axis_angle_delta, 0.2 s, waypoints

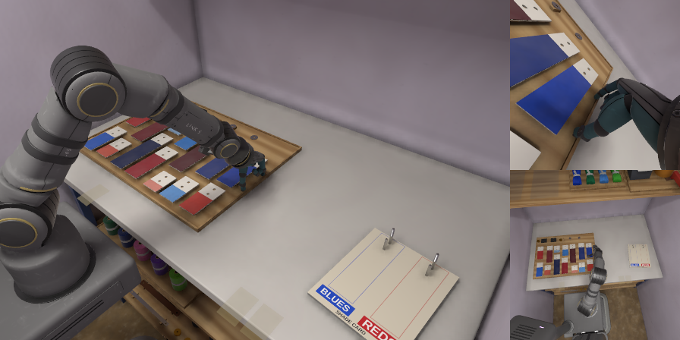R 539 -95 19, 0 0 -100, 100 1 0, 44, tips 15 1 104, 14 78 105, 5 36 63. Base. Camera -23 -612 651, 58 53 -62, 65 -76 -4

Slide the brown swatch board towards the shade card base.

position: 0.0 -2.7 -0.1; rotation: -0.59 -0.39 -0.71 0.2; gripper: 4.2; thumb: -0.4 0.1 0.0; index: -0.1 0.0 0.0; middle: 0.0 0.0 0.0
base: 0.0 0.0 0.0
